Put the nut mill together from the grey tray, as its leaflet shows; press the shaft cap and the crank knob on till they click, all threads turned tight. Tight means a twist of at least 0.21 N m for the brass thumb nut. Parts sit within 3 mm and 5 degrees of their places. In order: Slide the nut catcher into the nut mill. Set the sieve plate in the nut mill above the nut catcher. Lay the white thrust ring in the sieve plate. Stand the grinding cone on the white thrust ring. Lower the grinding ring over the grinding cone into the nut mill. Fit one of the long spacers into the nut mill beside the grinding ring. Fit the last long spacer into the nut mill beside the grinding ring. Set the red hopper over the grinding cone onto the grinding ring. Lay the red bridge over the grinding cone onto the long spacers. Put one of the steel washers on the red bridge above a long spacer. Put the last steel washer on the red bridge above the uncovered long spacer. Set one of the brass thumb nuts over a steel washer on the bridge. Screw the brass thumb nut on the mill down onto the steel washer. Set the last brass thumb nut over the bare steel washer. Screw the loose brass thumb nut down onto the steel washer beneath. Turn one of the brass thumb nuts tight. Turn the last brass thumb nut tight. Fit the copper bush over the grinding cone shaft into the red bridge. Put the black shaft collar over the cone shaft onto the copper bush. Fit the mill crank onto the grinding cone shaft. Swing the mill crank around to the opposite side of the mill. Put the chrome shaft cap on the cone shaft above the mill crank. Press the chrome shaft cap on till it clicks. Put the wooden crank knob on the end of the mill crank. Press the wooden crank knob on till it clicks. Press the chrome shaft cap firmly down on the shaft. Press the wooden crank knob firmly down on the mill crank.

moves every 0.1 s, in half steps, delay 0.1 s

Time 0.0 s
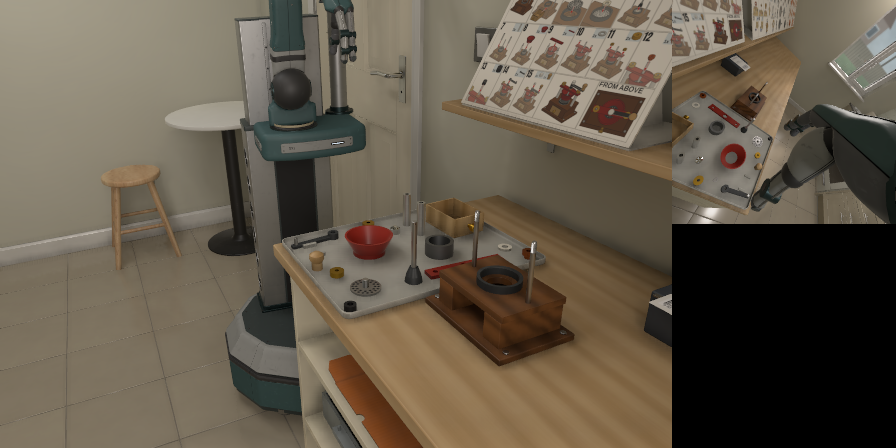C524 R500534528500600500526500403096t515488623i521606624m504606625e466486641

hold
R500498500
R500490500e500492500
R500482500e500480500
R500472500e500470500
R500464500e500462500
R500456500e500458500
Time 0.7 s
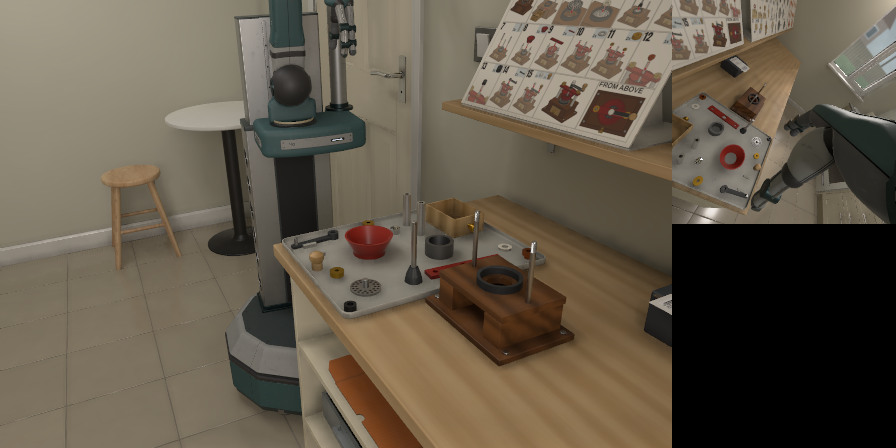C524 R501529528500600500526500403096t515488623i521606624m504606625e466480641

R500450500e500456500
R500446500e500456500
R500450500e500456500
R500456500e500456500
R500460500e500456500
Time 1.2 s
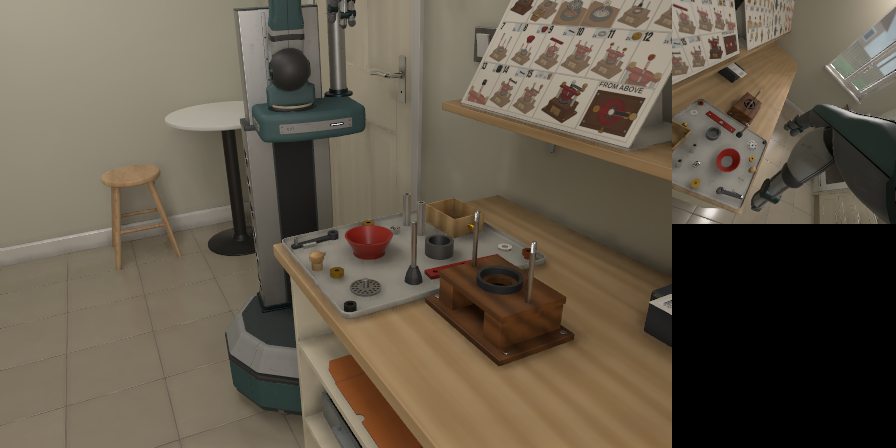C524 R501516528500600500526500403096t515488623i521606624m504606625e466469641

R500458500e500456500
R500456500e500456500
R500454500e500456500
R500456500e500456500
R500456500e500456500
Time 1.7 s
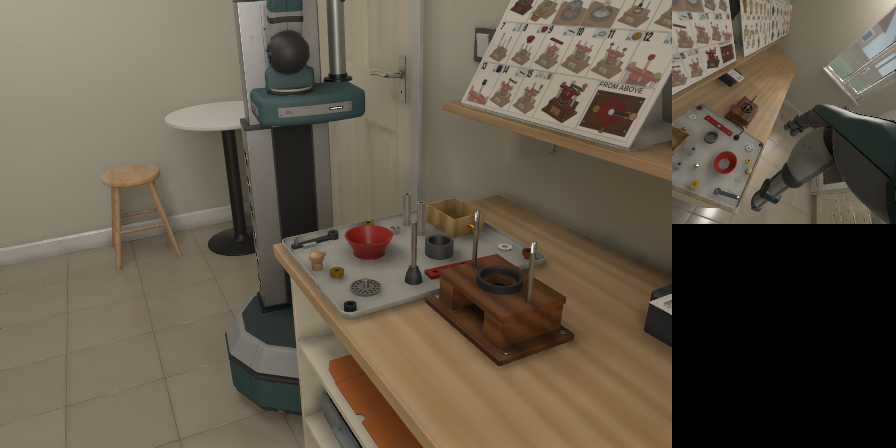C524 R501505528500600500526500403096t515488623i521606624m504606625e466457641

R500458500e500456500
R500456500e500456500
R500458500e500456500
R500456500e500456500
R500456500e500456500
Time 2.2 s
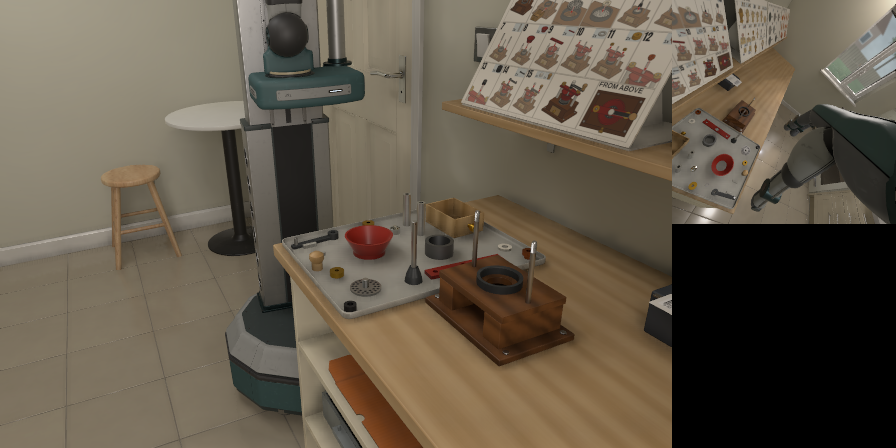C524 R501493528500600500526500403096t515488623i521606624m504606625e466446641

R498454501e500456500
R498456501e500456500
R500458500e500456500
R500456500e500456500
R500456500e500456500
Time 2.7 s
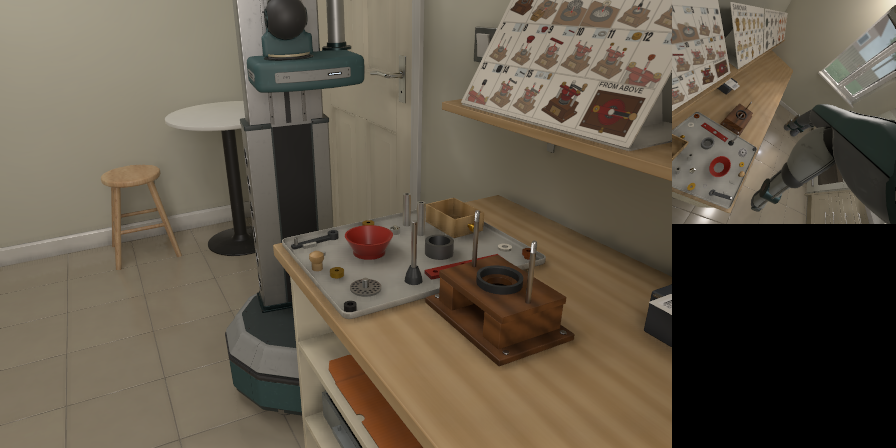C524 R501481528500600500526500403096t515488623i521606624m504606625e466434641

R500456500e500456500
R500458500e500456500
R500458500e500456500
R500460500e500456500
R500466500e500456500
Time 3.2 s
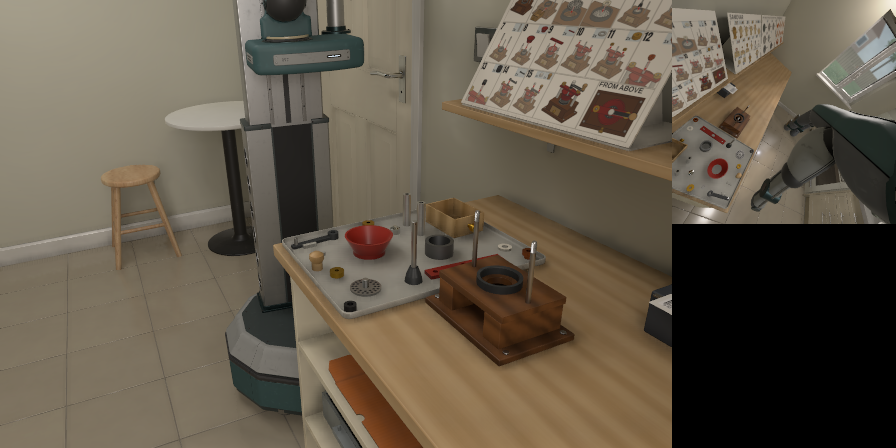C524 R501469528500600500526500403096t515488623i521606624m504606625e466423641

R500474500e500464500
R500484500e500478500
R500492500
hold
hold
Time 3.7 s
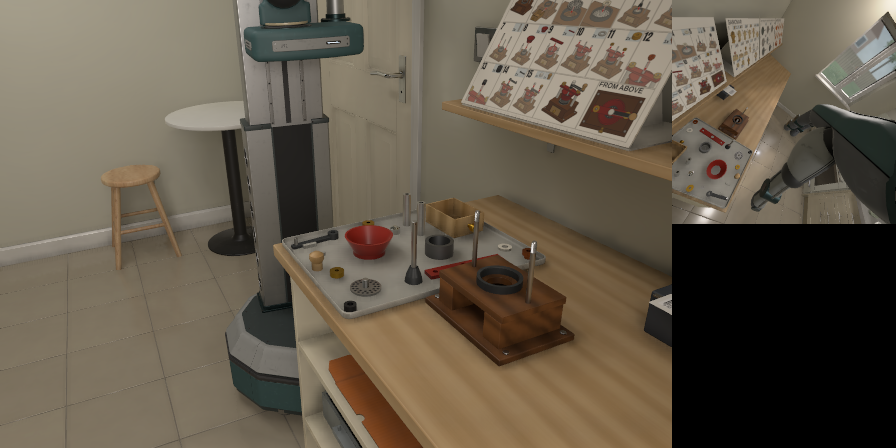C524 R501466529500600500526500403096t515488623i521606624m504606625e466418641

R487524507501498504500
R476554515505494509500
R468578524508492512500
R462588526508492512500
R461594527508490512500
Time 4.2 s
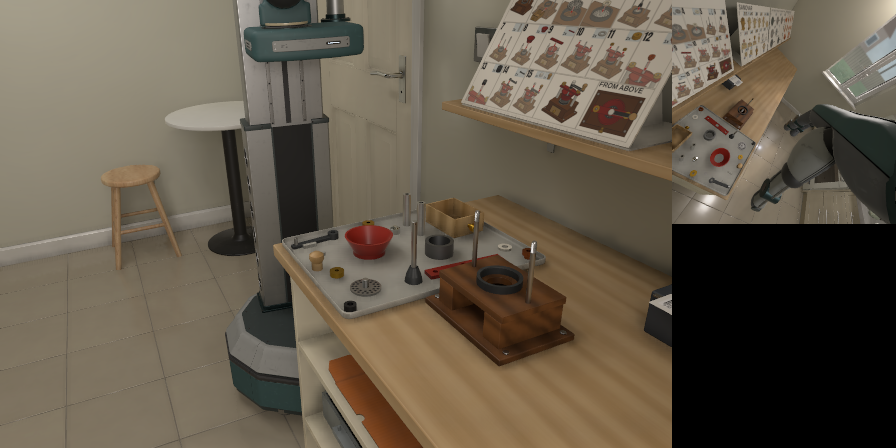C524 R494480533493600504531507405096t515488623i521606624m504606625e466418643

R461594527508490512500
R461596527508490512500
R461596527510492511500
R466600523510492509500
R472602518507494508500
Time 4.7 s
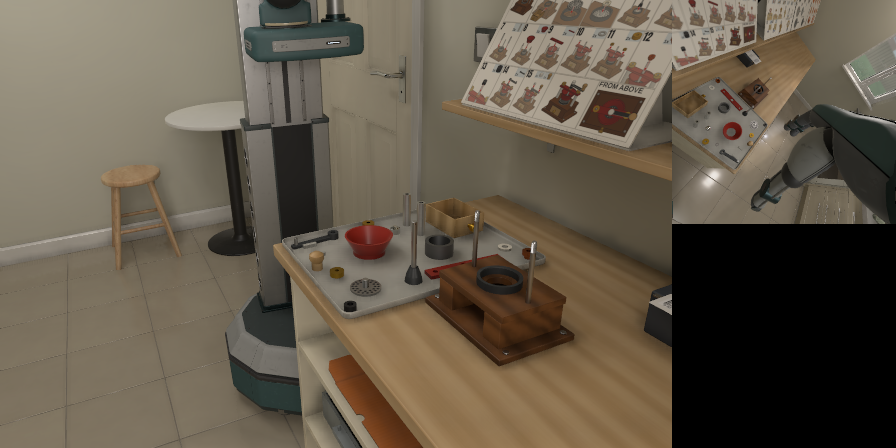C524 R485506540482598511537517409096t515488623i521606624m504606625e466418640

R479604514504496505500
R486604509503498503500
R491604505
R496606501
R498606501
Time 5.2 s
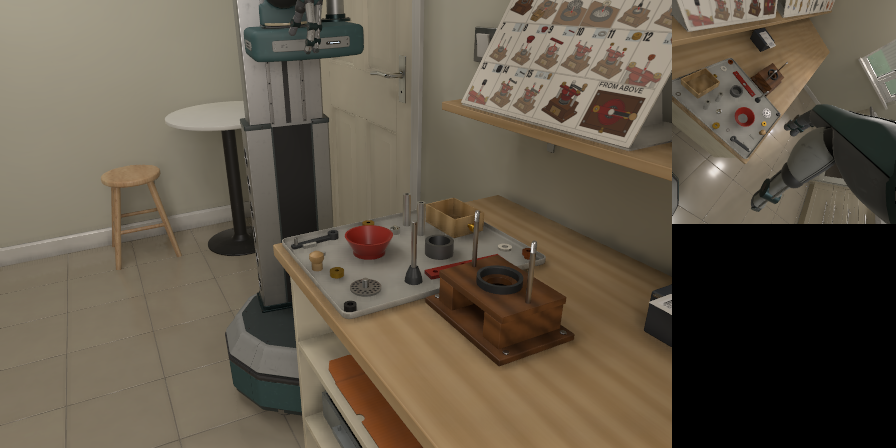C524 R481536542479597514538521410096t515488623i521606624m504606625e468420627

R500604500
R500594500
R500580500
R500558500
R500538500
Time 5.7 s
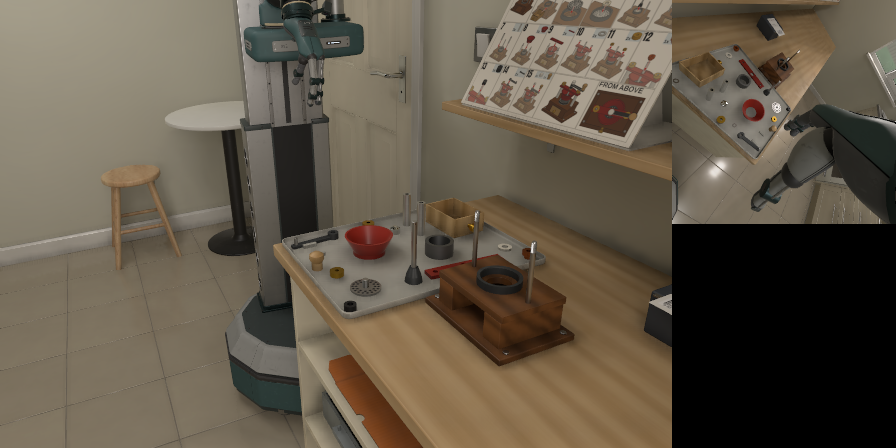C524 R481556542479597514538521410096t515488623i521606624m504606625e470426609

R500518500
hold
hold
hold
R500498500500498500500
hold
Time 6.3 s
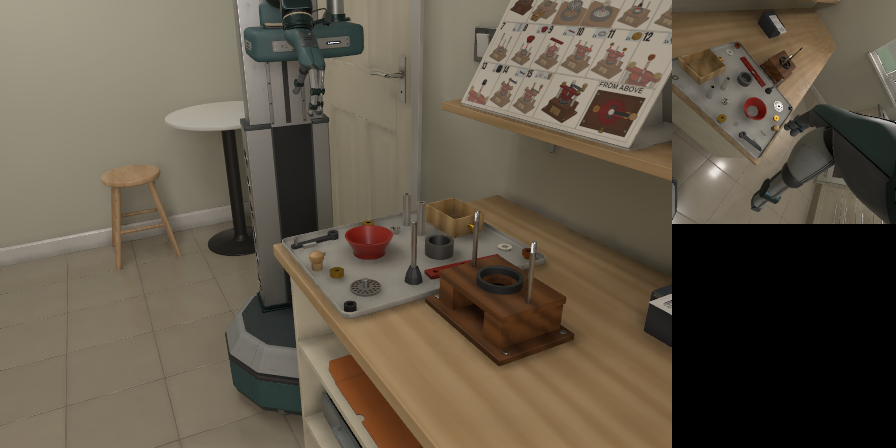C524 R481558542479597513539521410096t515488623i521606624m504606625e471427607

R500500500 B501500497
B502500491
B504500482
B505500475
B507500468
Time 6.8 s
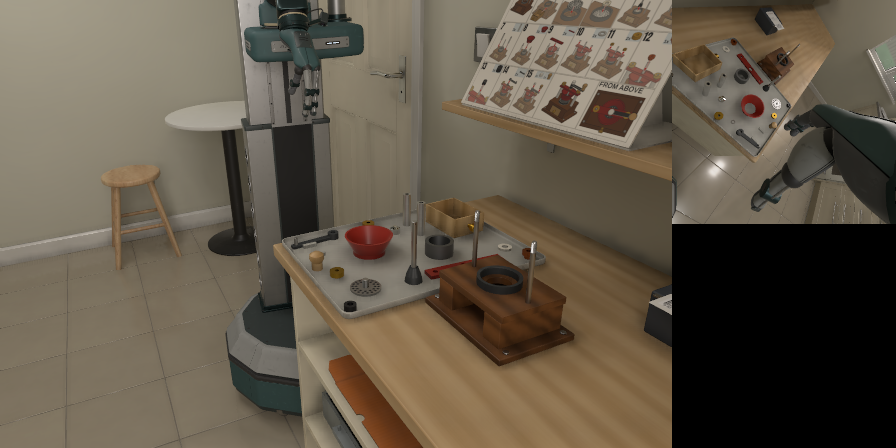C524 R475558540479597514534521408096t515488623i521606624m504606625e469427605

B508500462
B510500456
R497500499 B511499450
B513499444
B514499439
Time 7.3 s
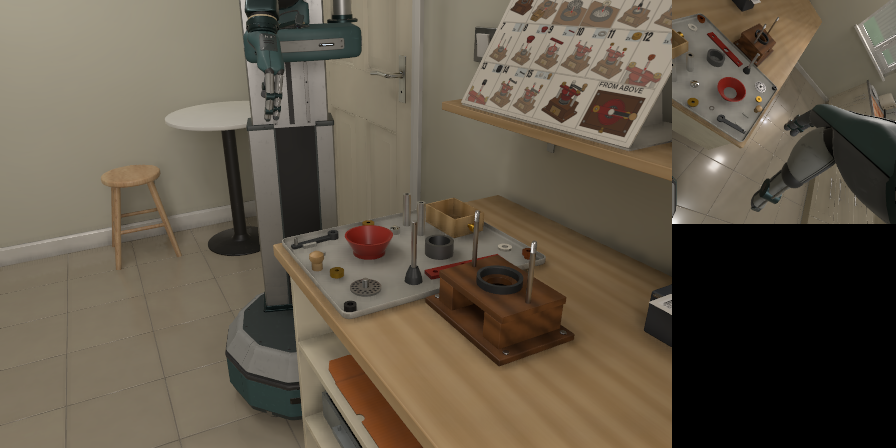C524 R454558533482597518517521404096t515488623i521606624m504606625e460427599

B515499435
R500500500500502500500 B516499429
R498500501 B517499425
R498500501500500500500 B518499421
B518499418
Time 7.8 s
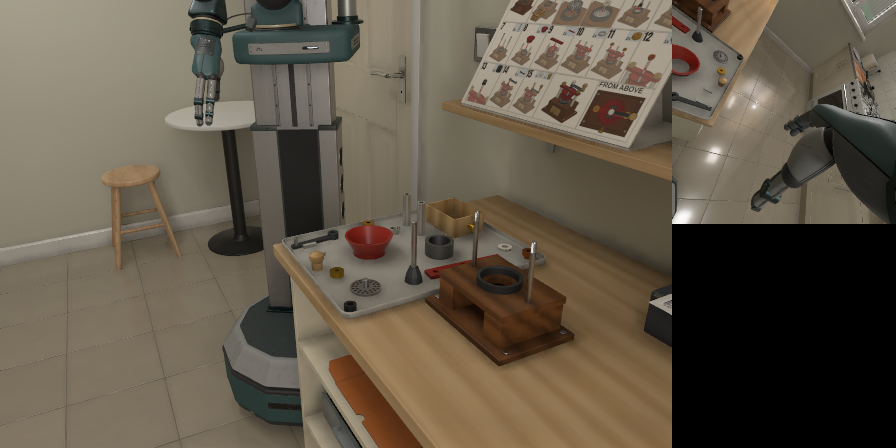C524 R426558531487597522494521402096t515488623i521606624m504606625e446427593

B519498415
B519498414
B520498414
B520498414
B520498413
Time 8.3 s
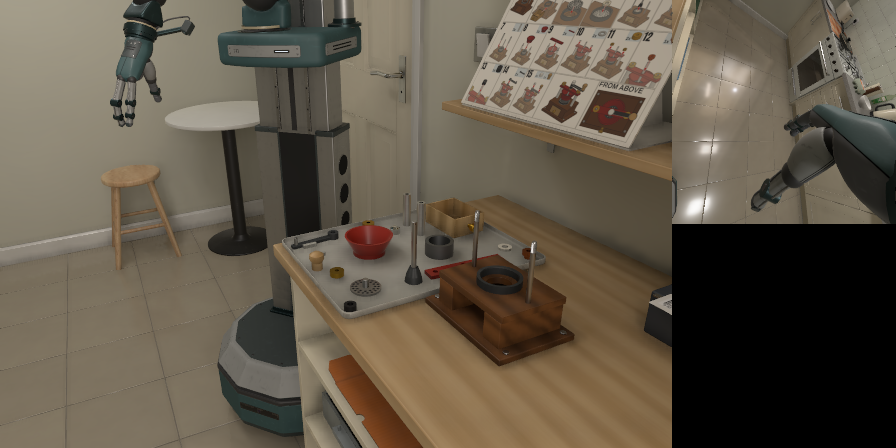C524 R389558538494597524464521409096t515488623i521606624m504606625e427427591

R498500501 B519498413
B519498414
B519498415
B519498418
B518498421
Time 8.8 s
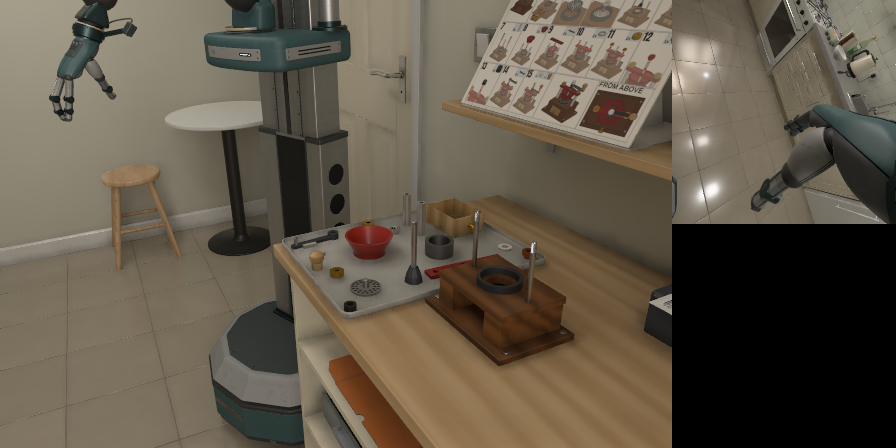C524 R353558559503597525435521427096t515488623i521606624m504606625e409427595

B517498424
B516498428
B515499432
R500500500 B514499437
B513499442
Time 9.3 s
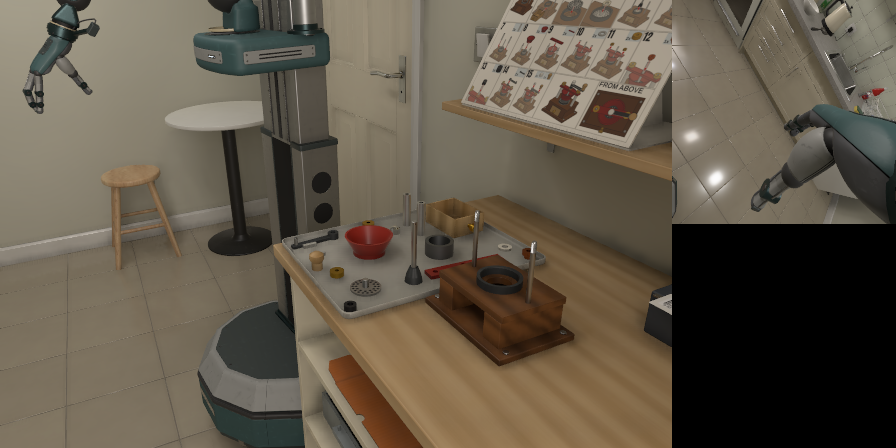C524 R332558581509597523419521445096t515488623i521606624m504606625e395427602

B512499447
B510499453
B509499459
B508499465
R502500499 B506499473
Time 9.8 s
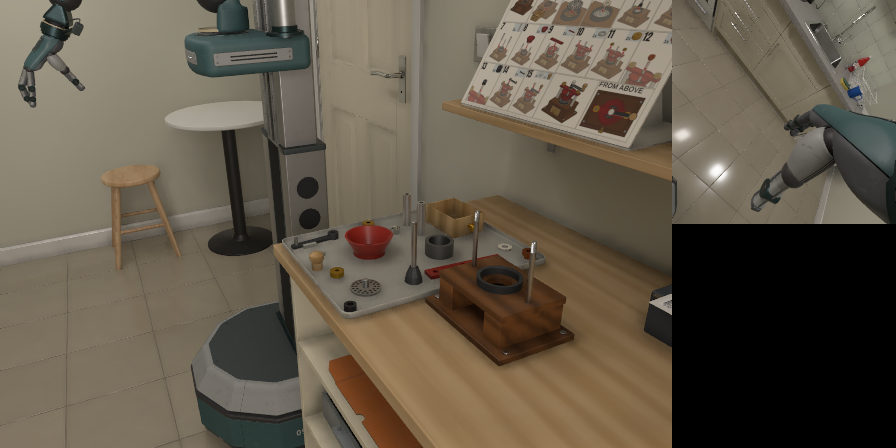C524 R323558596512597522412521457096t515488623i521606624m504606625e387427609

B504499480
B503499486
R500498500
B502499499
B504499505
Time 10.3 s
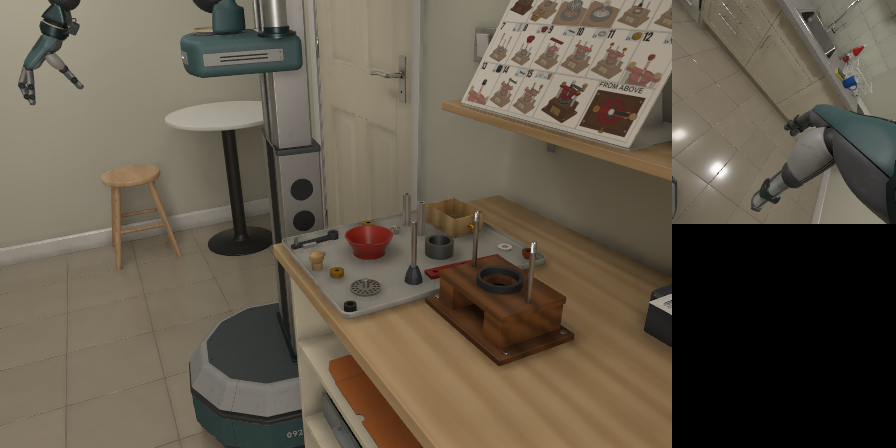C524 R320558600513597521410521461096t515488623i521606624m504606625e385427610

B508499510
B512499517
B517500523
R499500498 B520500529
B524500534
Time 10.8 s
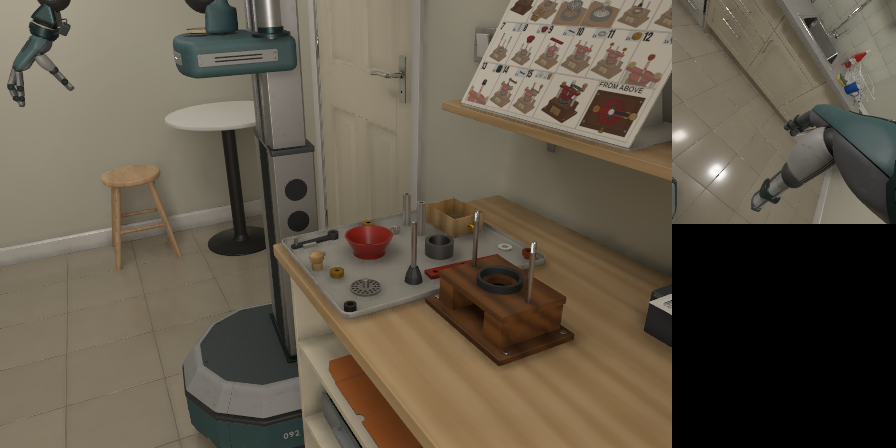C524 R315558592512597522412521456096t515488623i521606624m504606625e379427606

B528501539
B532501546
R499502498 B535502551
B539502555
B542503559
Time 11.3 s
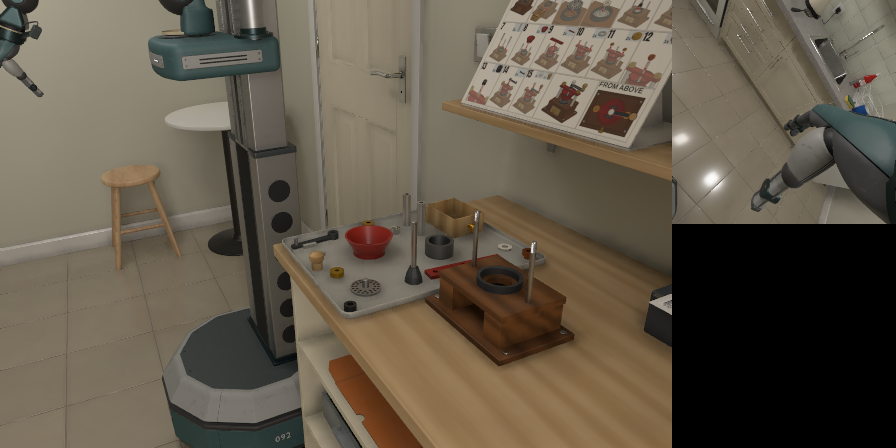C524 R305558569509597523420521444096t515488623i521606624m504606625e366427592

B545503561
R499500498 B549504564
B552504566
B555505570
B557505572
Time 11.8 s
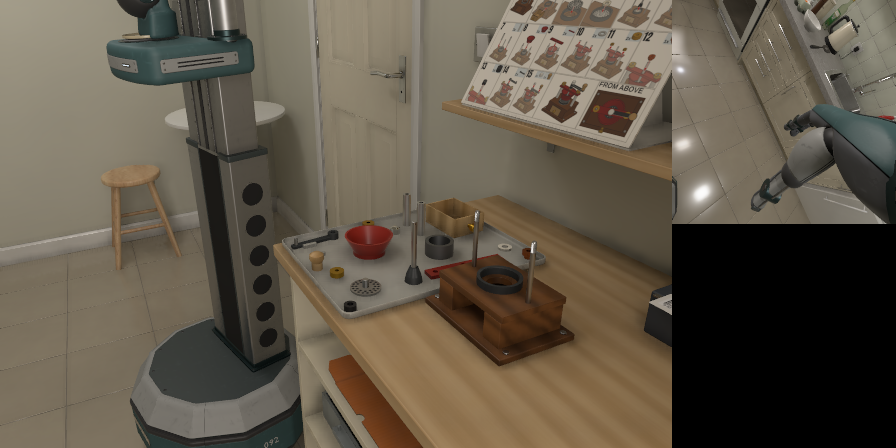C524 R295558526503597525436521426096t515488623i521606624m504606625e350427567

B559505573
B562505574
R502500499500498500500 B564506578
B566506579
R501500497 B568506579
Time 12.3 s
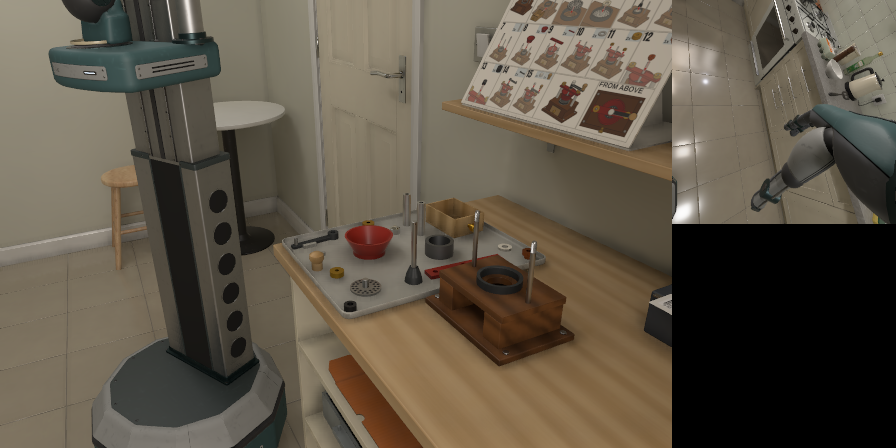C524 R296559482496597525458521412096t515488623i521606624m504606625e339427532

B570506581
B570507584
B572507586
B573507585
B573507585
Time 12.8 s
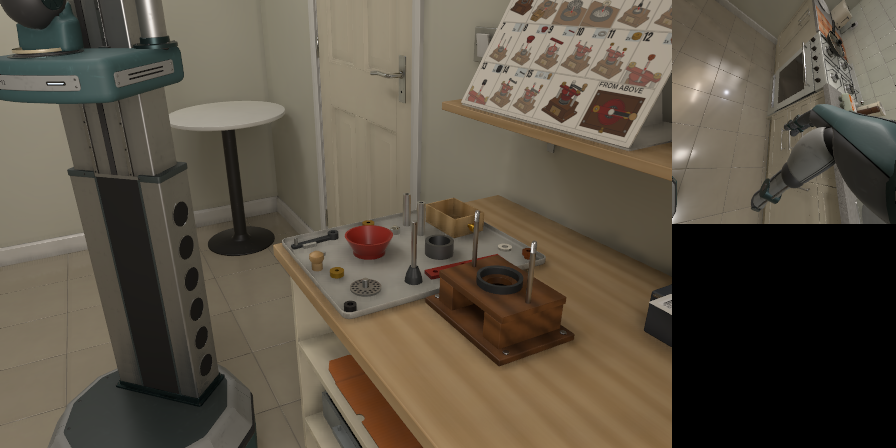C524 R315558424488597522490521403096t515488623i521606624m504606625e337427490

B573507586
B574507587
B574507588
B574507588
B574507587
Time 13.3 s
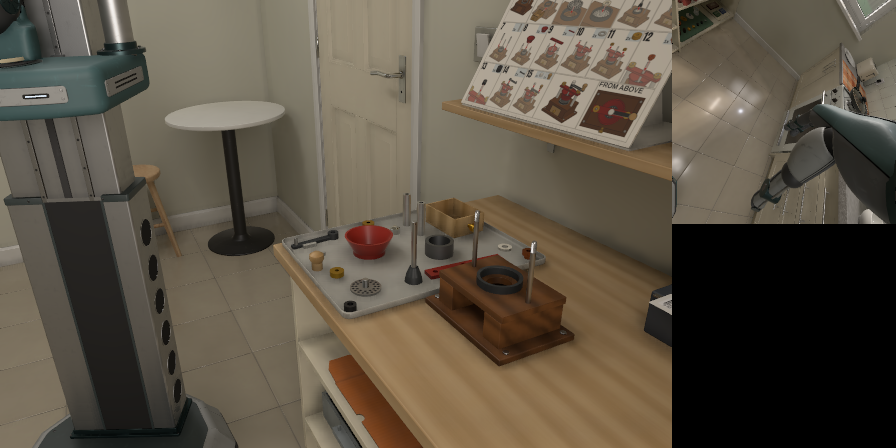C524 R351559378481597517522521405096t515488623i521606624m504606625e350427448

B573507585
B573507585
B572507583
B571506581
B569506578
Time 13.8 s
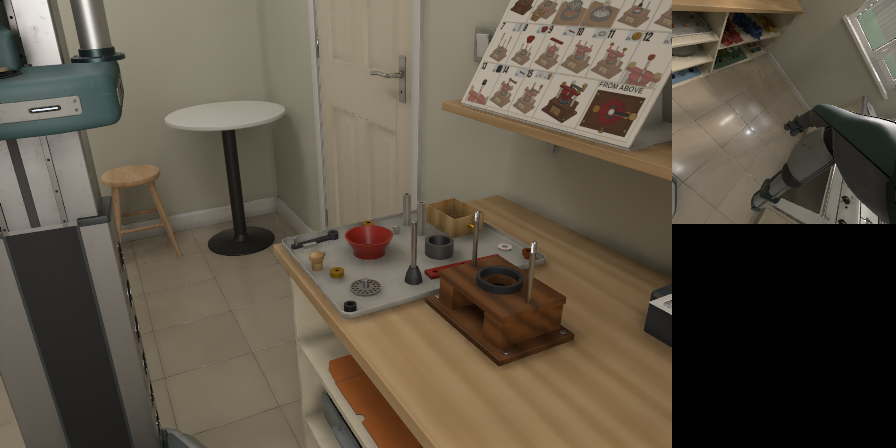C524 R393559349477597511549521415096t515488623i521606624m504606625e375427413

B568505577
B566505576
B564505573
B562505571
B560504567
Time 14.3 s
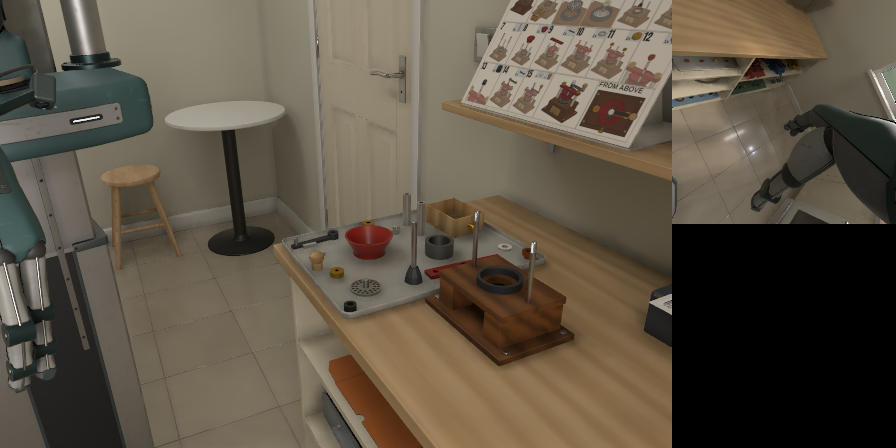C524 R443558334475597504572521434096t515488623i521606624m504606625e407427389

R500500500 B557504563
B555503562
B552503559
B549502555
B546502552
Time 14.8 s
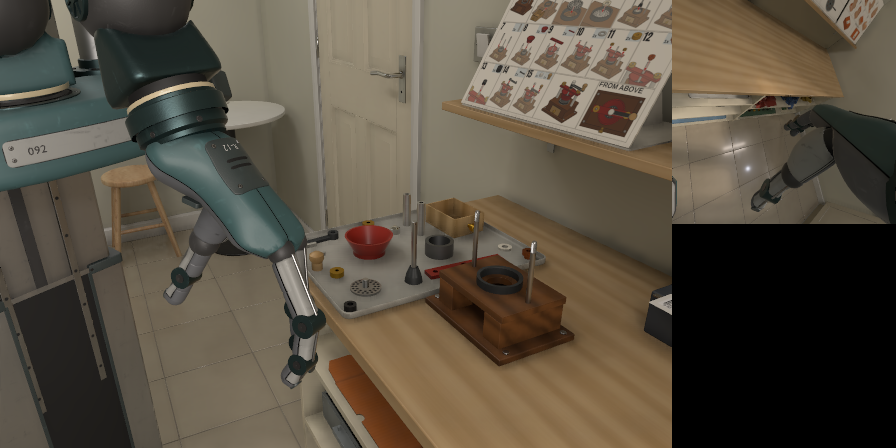C524 R489558333475597497586521454096t515488623i521606624m504606625e437427378

B543502548
B540502545
R498498501 B537501541
B533501536
B530501533
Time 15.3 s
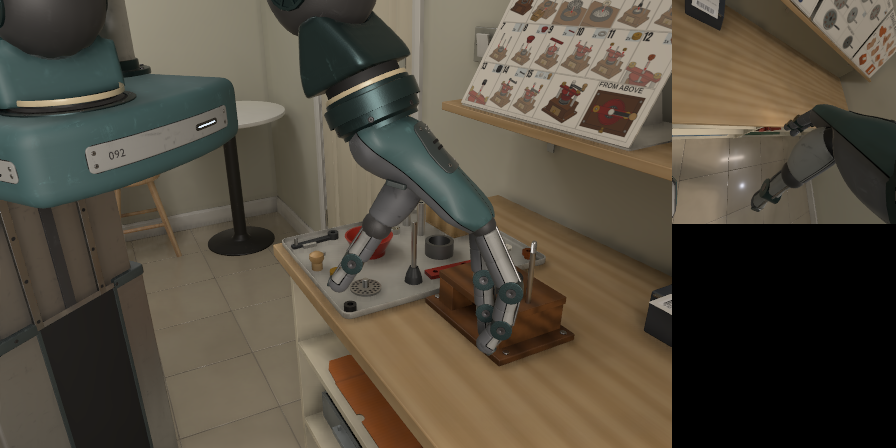C524 R515558338476597493592521468096t515488623i521606624m504606625e460427374

R498500501 B526500529
B523500524
B519500521
B515500518
R500500500500502500500 B511500513
